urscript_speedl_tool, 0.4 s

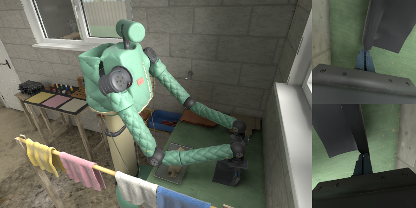R 461 1052 792, 15 99 -6, 91 -16 -37, 2. L 550 1051 1000, 15 99 -6, -91 16 37, 2. Base. Camera 1974, -3 53 85, 100 6 0

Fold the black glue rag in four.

speedl(in_tool([-0.001, -0.075, -0.007, -0.13, 0.02, -0.01]), a=5) # right
rq_move(248) # right
speedl(in_tool([-0.001, 0.071, -0.006, 0.12, 0.00, 0.01]), a=5) # left
rq_move(245) # left
set_base([0.000, 0.000, 0.000])
